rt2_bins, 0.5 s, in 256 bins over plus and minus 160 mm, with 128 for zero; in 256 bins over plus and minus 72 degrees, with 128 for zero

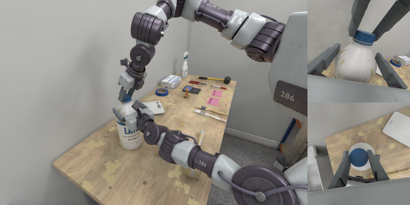R 549 -384 264, 34 -37 -87, -75 -66 -1, 46. L 548 -384 216, 38 -93 3, -93 -38 0, 103. Camera 561 192 548, -21 -85 -49, -97 25 -2

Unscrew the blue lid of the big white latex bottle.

0 128 129 129 128 128 204 164 128 128 128 128 128 128 25
